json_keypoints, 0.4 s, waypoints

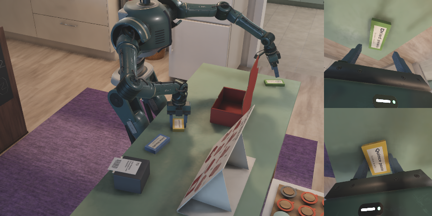R 306 -230 793, 0 0 -100, 91 41 0, 55. L 645 412 863, 32 14 -94, -39 92 1, 88. Base. Camera 842 -1604 1812, -35 77 -53, 91 42 0
{"right": {"points": [306.4, -230.6, 913.1, 272.2, -245.6, 793.1, 340.2, -214.6, 793.1]}, "left": {"points": [606.7, 395.0, 975.3, 623.9, 462.0, 863.2, 665.7, 362.1, 862.3]}, "base": [0.0, 0.0, 0.000]}

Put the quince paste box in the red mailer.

{"right": {"points": [306.3, -230.6, 946.6, 276.8, -243.5, 826.5, 335.6, -216.8, 826.6]}, "left": {"points": [606.7, 395.1, 975.3, 623.9, 462.1, 863.3, 665.7, 362.1, 862.3]}, "base": [0.0, -0.1, 0.000]}
